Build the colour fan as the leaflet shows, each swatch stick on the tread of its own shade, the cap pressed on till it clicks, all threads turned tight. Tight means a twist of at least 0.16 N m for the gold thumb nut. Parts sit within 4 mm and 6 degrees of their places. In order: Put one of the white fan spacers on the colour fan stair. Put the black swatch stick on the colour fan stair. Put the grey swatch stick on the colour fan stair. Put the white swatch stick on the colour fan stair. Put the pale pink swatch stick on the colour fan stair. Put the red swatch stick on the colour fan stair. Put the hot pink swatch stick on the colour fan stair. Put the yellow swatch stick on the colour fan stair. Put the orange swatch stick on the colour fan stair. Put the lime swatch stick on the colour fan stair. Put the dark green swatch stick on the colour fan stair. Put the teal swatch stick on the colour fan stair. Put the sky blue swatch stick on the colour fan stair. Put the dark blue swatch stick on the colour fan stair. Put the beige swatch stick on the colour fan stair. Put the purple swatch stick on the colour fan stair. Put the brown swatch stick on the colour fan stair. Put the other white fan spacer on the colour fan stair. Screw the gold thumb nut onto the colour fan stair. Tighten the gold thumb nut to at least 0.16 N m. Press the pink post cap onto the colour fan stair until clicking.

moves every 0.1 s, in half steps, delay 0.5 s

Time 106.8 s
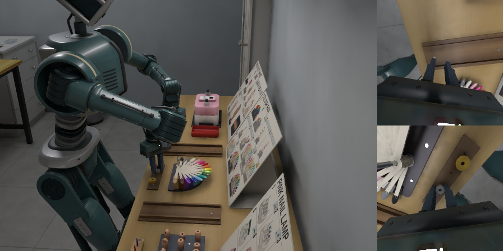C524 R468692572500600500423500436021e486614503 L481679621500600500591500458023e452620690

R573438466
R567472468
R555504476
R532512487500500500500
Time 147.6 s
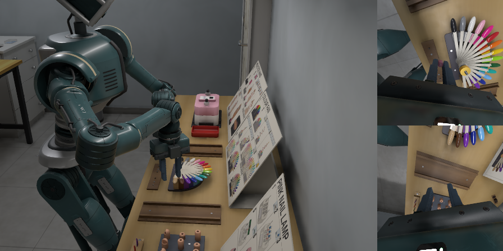C524 R485661509500600500591500542036e449600444 L478674575500600500581500442013e473642648

L502500499
hold
L499502498
L495506493
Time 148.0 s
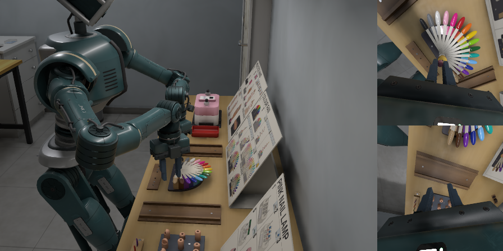C524 R485661509500600500591500542036e449599444 L489669567500600500565500424013e488627641

L494510490
L496510491
L499508498
L500510500
L500512500
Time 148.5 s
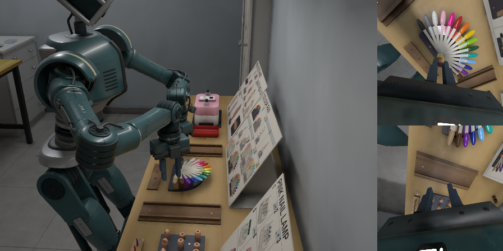C524 R485661509500600500591500542036e449600444 L490669566500600500564500423013e488627640

L500510500
hold
hold
L501502502
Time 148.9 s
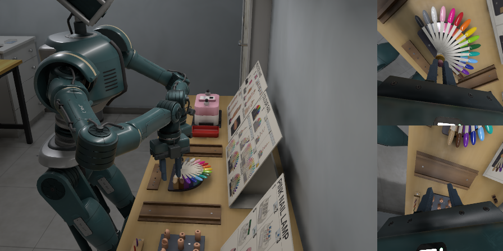C524 R485661509500600500591500542036e449600444 L489671565500600500564500423013e488628638

L500506500
L500508500
L500510500
L500512500
L501512502
L501514502
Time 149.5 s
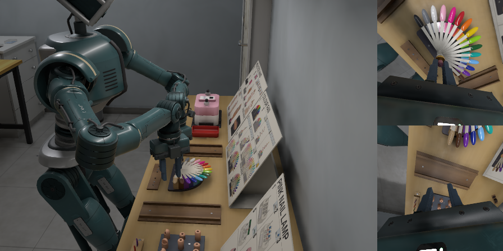C524 R485661509500600500591500542036e449600444 L489673565500600500564500423013e488628639

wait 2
L501508502
L501500502
L501498502
L501496502
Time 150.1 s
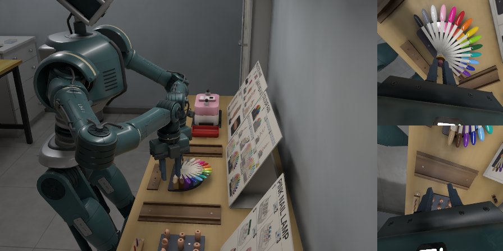C524 R485661509500600500591500542036e449600444 L489673565500600500564500423013e487629639

L501496502500500500500
hold
hold
L501498502
L501500502500500500510
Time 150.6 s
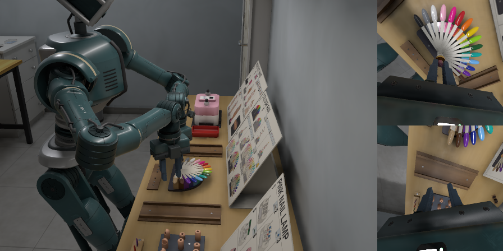C524 R485661509500600500591500542036e449600444 L489673565500600500564500423013e487629639

hold
L500500500
hold
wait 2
L500472500500500500527
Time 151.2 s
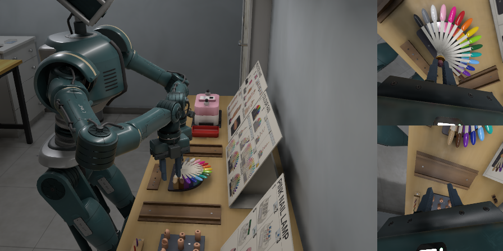C524 R485661509500600500591500542036e449599444 L489673565500600500564500423017e487629639

L501440502e525460498
L501412513e544416512
L500398532e545390531
L498398555e527394551
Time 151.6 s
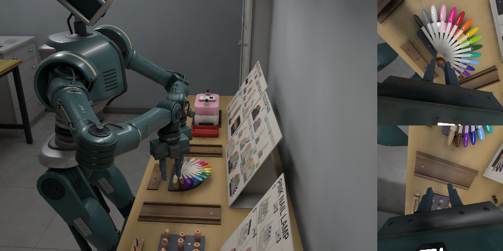C524 R485661509500600500591500542036e449600444 L489673565500600500564500423023e487629639

L498408570e507408566
L498426564e495436562
L498446548e492454549
L500470526e495470526
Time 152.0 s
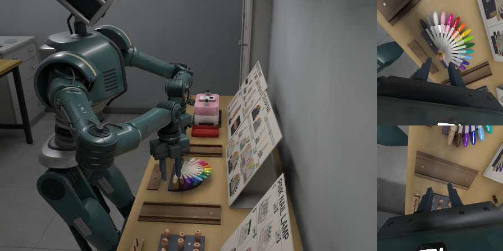C524 R485661509500600500591500542036e449600444 L489659567500600500564499423046e492620640

L499490509e499488507
Le500496500
hold
hold
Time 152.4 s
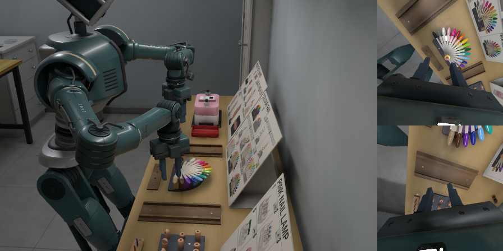C524 R485661510500600500591500542036e449599444 L489642579501600499564499423050e495600652

hold
hold
hold
hold
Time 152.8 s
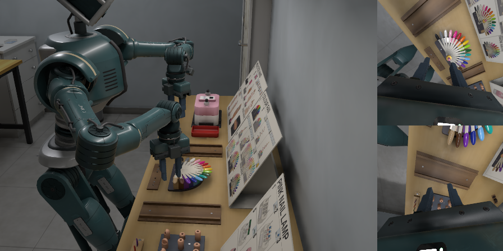C524 R485661509500600500591500542036e449599444 L488638582500600500564500423050e495596656

hold
hold
hold
hold
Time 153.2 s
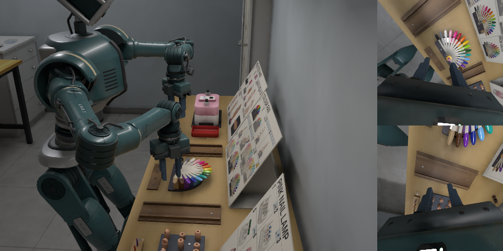C524 R485661509500600500591500542036e449599444 L488638582500600500564500423050e495596656

hold
hold
hold
hold
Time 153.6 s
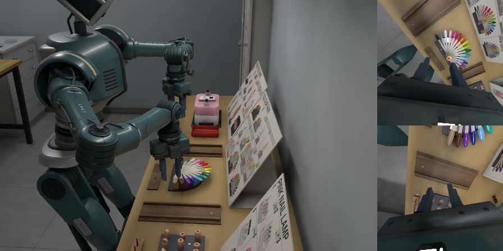C524 R485661509500600500591500542036e449599444 L488638582500600500564500423050e495596656

done
